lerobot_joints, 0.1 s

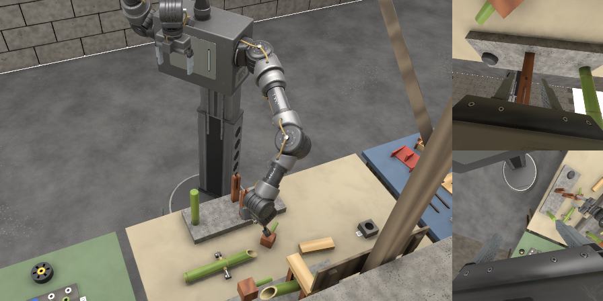R joints 152 -1 -97 105 -57 57 -150, 314 44 654, 0 0 -100, 0 100 0, 110. L joints 74 46 -116 64 -71 41 -34, 399 410 150, -47 -45 -76, 67 -74 2, 50. Torso joints 930. Base. Camera 1353 770 1551, -62 -31 -72, -47 88 3
{"right_j1.pos": 152.2, "right_j2.pos": -1.4, "right_j3.pos": -96.8, "right_j4.pos": 104.5, "right_j5.pos": -57.2, "right_j6.pos": 56.8, "right_j7.pos": -150.0, "right_grip.pos": 100, "left_j1.pos": 74.0, "left_j2.pos": 46.2, "left_j3.pos": -116.5, "left_j4.pos": 64.4, "left_j5.pos": -71.2, "left_j6.pos": 41.2, "left_j7.pos": -33.8, "left_grip.pos": 46, "t1.pos": 930.2, "forward.pos": 0.0, "left.pos": 0.0, "turn_left.pos": 0.0}

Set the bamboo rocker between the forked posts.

{"right_j1.pos": 152.2, "right_j2.pos": -1.5, "right_j3.pos": -96.7, "right_j4.pos": 104.6, "right_j5.pos": -57.2, "right_j6.pos": 56.8, "right_j7.pos": -149.8, "right_grip.pos": 100, "left_j1.pos": 78.9, "left_j2.pos": 39.7, "left_j3.pos": -124.7, "left_j4.pos": 62.8, "left_j5.pos": -69.8, "left_j6.pos": 34.6, "left_j7.pos": -44.7, "left_grip.pos": 61, "t1.pos": 930.7, "forward.pos": 0.0, "left.pos": 0.0, "turn_left.pos": 0.0}
